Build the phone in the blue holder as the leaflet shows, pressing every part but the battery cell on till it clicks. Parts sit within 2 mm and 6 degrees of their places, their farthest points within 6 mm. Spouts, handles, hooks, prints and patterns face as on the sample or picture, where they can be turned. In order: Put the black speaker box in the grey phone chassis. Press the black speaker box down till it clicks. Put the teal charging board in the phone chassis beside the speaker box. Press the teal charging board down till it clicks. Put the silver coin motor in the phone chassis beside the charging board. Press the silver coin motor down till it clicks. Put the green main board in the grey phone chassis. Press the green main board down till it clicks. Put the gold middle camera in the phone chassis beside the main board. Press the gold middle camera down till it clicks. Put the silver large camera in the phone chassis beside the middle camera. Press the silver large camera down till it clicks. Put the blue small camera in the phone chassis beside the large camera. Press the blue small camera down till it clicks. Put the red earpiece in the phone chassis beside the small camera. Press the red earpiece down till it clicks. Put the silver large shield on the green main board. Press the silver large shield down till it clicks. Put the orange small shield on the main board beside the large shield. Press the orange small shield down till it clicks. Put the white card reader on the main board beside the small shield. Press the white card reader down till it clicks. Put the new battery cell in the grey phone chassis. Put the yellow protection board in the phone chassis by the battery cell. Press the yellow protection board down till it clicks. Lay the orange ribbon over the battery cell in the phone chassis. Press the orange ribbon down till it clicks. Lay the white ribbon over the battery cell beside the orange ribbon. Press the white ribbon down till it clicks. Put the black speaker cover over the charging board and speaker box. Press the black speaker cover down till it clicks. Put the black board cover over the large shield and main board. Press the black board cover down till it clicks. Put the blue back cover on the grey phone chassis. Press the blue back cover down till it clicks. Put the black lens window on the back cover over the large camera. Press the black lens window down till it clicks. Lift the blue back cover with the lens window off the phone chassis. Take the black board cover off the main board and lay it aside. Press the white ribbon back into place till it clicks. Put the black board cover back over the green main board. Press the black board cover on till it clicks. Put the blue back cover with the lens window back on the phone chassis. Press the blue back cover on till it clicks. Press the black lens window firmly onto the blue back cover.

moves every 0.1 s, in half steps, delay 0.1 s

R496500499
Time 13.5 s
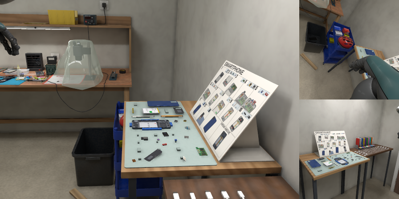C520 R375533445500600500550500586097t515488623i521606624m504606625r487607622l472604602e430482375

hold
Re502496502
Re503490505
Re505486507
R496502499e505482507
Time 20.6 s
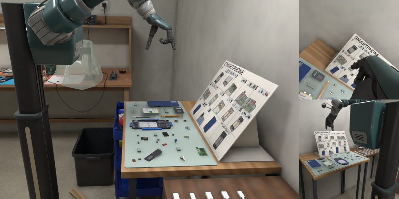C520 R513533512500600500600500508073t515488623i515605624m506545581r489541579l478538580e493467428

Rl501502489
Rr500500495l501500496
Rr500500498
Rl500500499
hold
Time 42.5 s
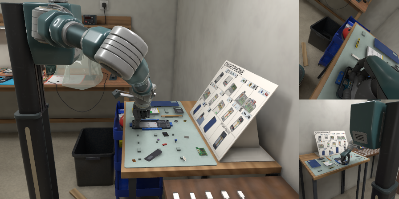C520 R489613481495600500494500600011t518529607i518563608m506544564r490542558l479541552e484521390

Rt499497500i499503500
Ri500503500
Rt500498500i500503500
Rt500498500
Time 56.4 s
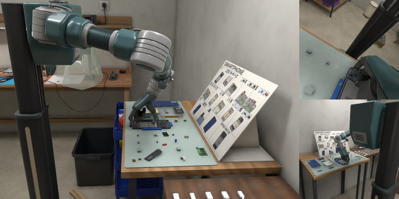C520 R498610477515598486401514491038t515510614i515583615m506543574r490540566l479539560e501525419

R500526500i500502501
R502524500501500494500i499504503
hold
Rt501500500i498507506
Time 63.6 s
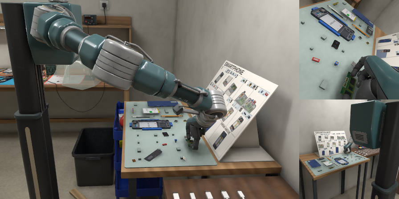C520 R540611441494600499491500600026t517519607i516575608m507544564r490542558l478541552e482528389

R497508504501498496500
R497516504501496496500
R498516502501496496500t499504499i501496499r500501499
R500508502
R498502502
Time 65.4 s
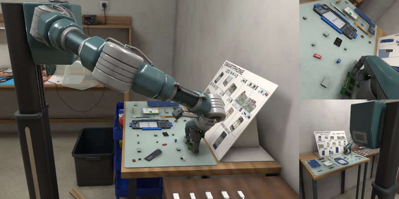C520 R540614441497600500489500599031t515516608i516578608m507544571r490542561l478540555e482529389

Rr500500502
hold
Rr500499501l500500501
Rt501502499i501497500m500500503r500499503l500499503
R498490502t501504499i501495500r500499503
R498480502
R498470502500510500500t501505500i500495500
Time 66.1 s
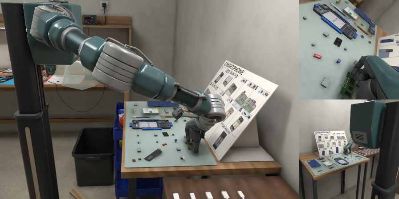C520 R540614441497600500489500599028t516517607i516576608m507543574r490541565l478539559e482529389

R498468502500524500500t500505499i500495499m500500499r500500499l501501499
R498478502500548500500t500500499i500498500m500500499r500499500l501500500e477474469
R498490502500566500500t500500499i501497499r500499500e466476463
R498498500500576502500t501509498i502489496m500500498r500500498l500500498e466474465
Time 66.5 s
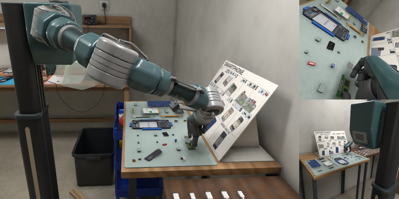C520 R541608442497600500505500600020t516522606i517571607m507543574r490540566l479539559e478525385

R498498500500578502500t500502500i500501500m500500501r500501500l500501500
R500498502500568500500t500500501
R499498504500554498500i499506502l500500501
R497498504500544500500t500498501r500500501
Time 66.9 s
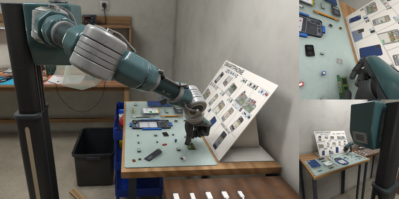C520 R541608441497600502554500584017t517525606i517569607m507543574r490541565l479540559e473519379

R495500503502542500500e500478498
R495502503502542500500e493498495
R495504503500544500500e485522491
R497504504500544502500e476542487
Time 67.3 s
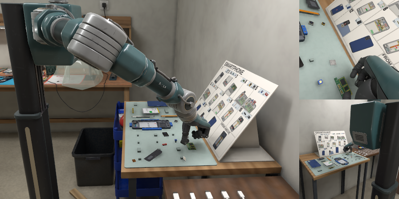C520 R541608441498600504576499565019t517523606i517571607m506543575r490541566l478539560e473515378

R498508502500548500500
R498512500500558500500
R500514502500562498500
R502510502500552498500
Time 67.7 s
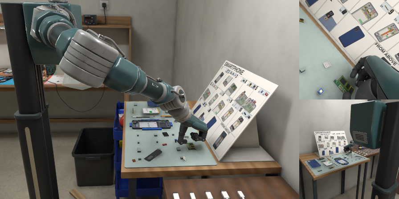C520 R540610441498600504594500535019t517523606i517571607m506543575r490541566l478539560e469524377

R500506502500536498500
hold
R498502502500506500500
hold
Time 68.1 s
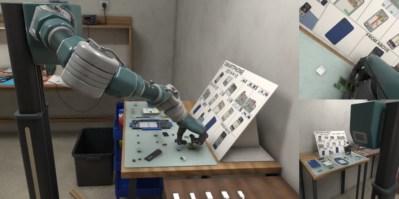C520 R541612441501600505600499509019t517523606i517571607m506543575r490541566l478539560e469529378

hold
R498504502500498500500
R495508503
R495512503498498500500
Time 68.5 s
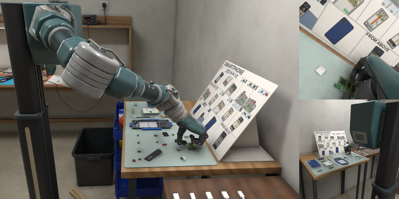C520 R541612441500600505600499509019t517523606i517571607m506543575r490541566l478539560e469529378

R497510504
hold
hold
hold
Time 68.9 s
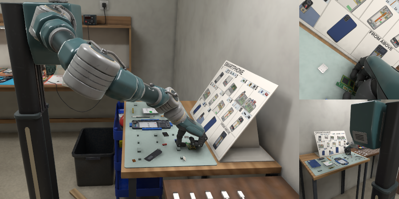C520 R541614442500600504600499509019t516523606i517571607m506543575r490541566l478539560e469530379

Rt501505500i500496501
hold
Ri501495500
Ri500497500
Rt499499499i500498499m500500499r500500499
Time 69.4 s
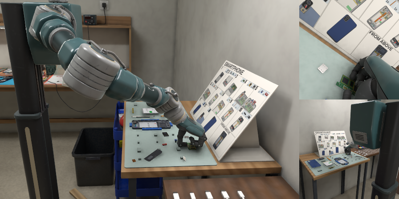C520 R541614442500600504600499509013t517528606i517567608m507543575r490541566l478539560e469530379

Rt500501499i501496499m500500497r500500497l501500497
hold
Rt501504499m500500497r500500497
Ri500496499m500500497r500500497l500500498
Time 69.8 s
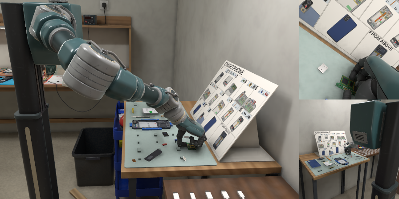C520 R541614441500600504600499509013t517527606i518566608m507543572r490540564l479539557e469530379

Rm500500497l500500498
Rm500500497r500500497l500500498
Rm500500497r500500497l501501498
R498494502
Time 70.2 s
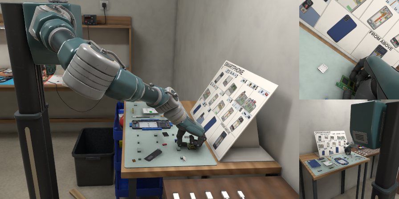C520 R541614442500600504600499509013t517527606i517566608m507544568r490540560l479539555e469530379

R497486504i501495498m500500497r500501498l500501498
R491476517
R479472537
R461480568m500501499r500501499l500501499
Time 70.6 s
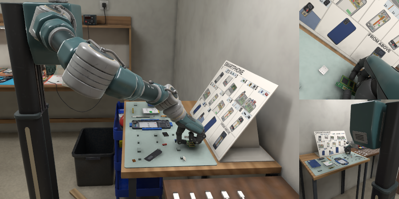C520 R540611443500600504600499509013t518527607i518566608m507544565r490541558l479541553e469529378

R446492594
R437500610e539532542
R436500614500502500500e546534551
R437500612e546538559
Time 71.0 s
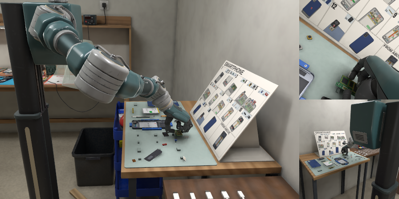C520 R529610462501600504600499509013t518527607i518566608m507544564r490542557l478541552e474534383

R438502605e541542563
R450508582
R468510555
R485508526
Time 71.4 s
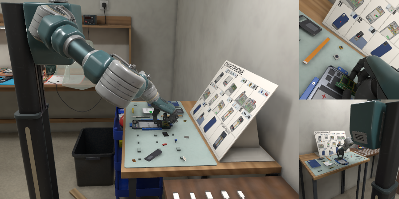C520 R519611481501600504600499509013t518527607i518566608m507545564r490542557l478542552e482542396

R494502509
hold
hold
R498502502504500501500
